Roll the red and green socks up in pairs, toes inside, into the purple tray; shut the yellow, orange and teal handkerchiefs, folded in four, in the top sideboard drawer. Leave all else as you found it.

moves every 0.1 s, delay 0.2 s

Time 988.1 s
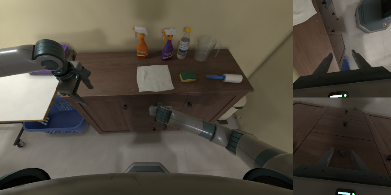C556 R517695362497579562400500496075e597638285 L427629341501599514491514401080e348559299 E500556

R514474468498500500500
R518475469498500500504
R523477471
R527478472499501500504
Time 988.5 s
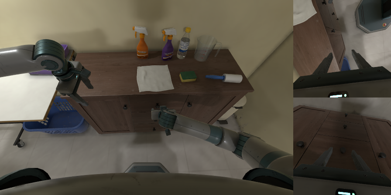C556 R521685350497580560400499496084e603637282 L427629341502599514491514401080e348559299 E500556

R530480474499501500500
R532481476499501500504
R534483478498500500500
R536484479498500500503
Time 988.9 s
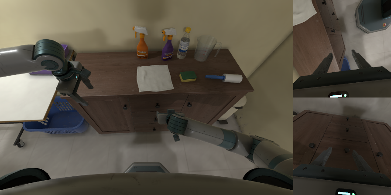C556 R531678341497581559400499496092e613633277 L427629341501599514491514401080e348559299 E500556

R537486481
R538487482499500500503
R539489483
R539490485499501500500
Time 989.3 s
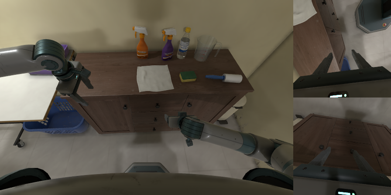C556 R541673335497582558400499496098e626625271 L427629341501599514491514401080e348559299 E500556

R534492488
R526494491
R516496495
R507498498500500500505
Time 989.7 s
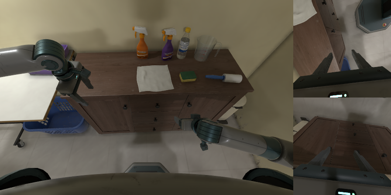C556 R554670330497582557400499497098e638616265 L427629341501599514491514401080e348559299 E500556

hold
hold
R500499499500500500497
hold
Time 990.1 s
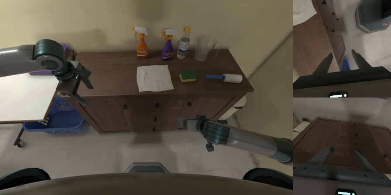C556 R557670330497582557400499497103e639614264 L427629341501599514491514401080e348559299 E500556

hold
hold
hold
hold
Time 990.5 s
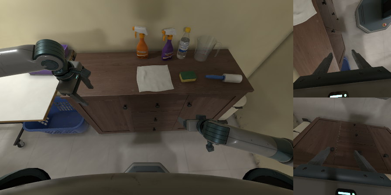C556 R557669329497582557400499497100e639614264 L427629341501599514491514401080e348559299 E500556

hold
hold
hold
hold
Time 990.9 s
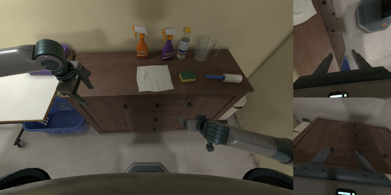C556 R557669329497582557400499497100e639614264 L427629341501599514491514401080e348559299 E500556

hold
hold
hold
hold
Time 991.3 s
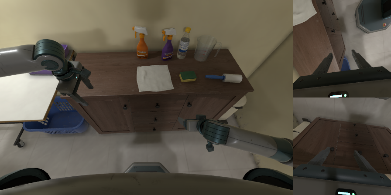C556 R557669329497582557400499497100e639614264 L427629341501599514491514401080e348559299 E500556

done
